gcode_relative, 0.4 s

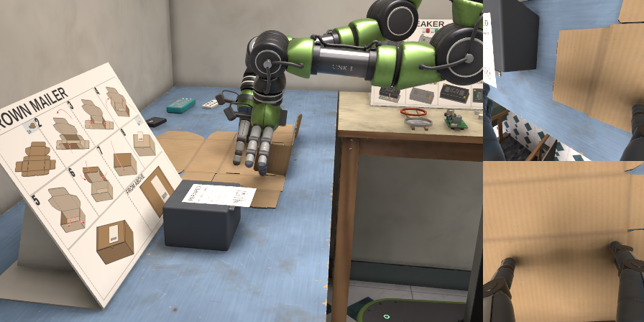R 570 -19 814, 18 -1 -98, -1 -100 1, 126, tips 0 -81 143, 12 75 146, -12 82 143. L 506 239 854, 8 44 -90, 0 -90 -44, 126, tips 0 102 128, 12 -101 129, -12 -101 129. Base. Camera 431 1221 1252, 10 -93 -35, -99 -11 -1

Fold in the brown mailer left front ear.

T1 M100 (thumb) 0.0 -2.6 -1.1
T1 M100 (index) 0.0 4.7 -2.9
T1 M100 (middle) 0.0 3.8 -2.2
T2 G91 G1 X-18.5 Y-43.9 Z-0.4 A0.4 B5.8 C-0.1 S126.1
T2 M100 (thumb) 0.0 1.0 -1.1
